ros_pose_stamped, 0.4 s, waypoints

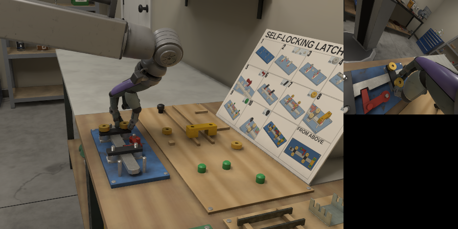R 281 596 45, 1 0 -100, -98 -19 -1, 20, tips 14 30 122, 24 64 123, 7 65 123, -8 29 70, -16 30 61. Base. Camera 920 86 376, -64 68 -35, 72 69 3
pose: {position: {x: 0.2813, y: 0.5955, z: 0.0451}, orientation: {x: -0.772, y: 0.635, z: -0.003, w: 0.001}}
gripper: {position: 0.0198}
thumb: {thumb_x: 0.0145, thumb_y: 0.0297, thumb_z: 0.1215}
index: {index_x: 0.0236, index_y: 0.0639, index_z: 0.1225}
middle: {middle_x: 0.0067, middle_y: 0.0651, middle_z: 0.1225}
ring: {ring_x: -0.0082, ring_y: 0.0290, ring_z: 0.0705}
little: {little_x: -0.0163, little_y: 0.0302, little_z: 0.0611}
base: {forward: 0.0000, left: 0.0000, turn_left: 0.000}

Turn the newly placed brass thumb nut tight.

pose: {position: {x: 0.2804, y: 0.5953, z: 0.0452}, orientation: {x: -0.415, y: 0.910, z: -0.003, w: -0.001}}
gripper: {position: 0.0040}
thumb: {thumb_x: 0.0155, thumb_y: 0.0407, thumb_z: 0.1185}
index: {index_x: 0.0226, index_y: 0.0589, index_z: 0.1215}
middle: {middle_x: 0.0057, middle_y: 0.0581, middle_z: 0.1205}
ring: {ring_x: -0.0081, ring_y: 0.0277, ring_z: 0.0655}
little: {little_x: -0.0162, little_y: 0.0302, little_z: 0.0581}
base: {forward: 0.0001, left: 0.0001, turn_left: 0.000}
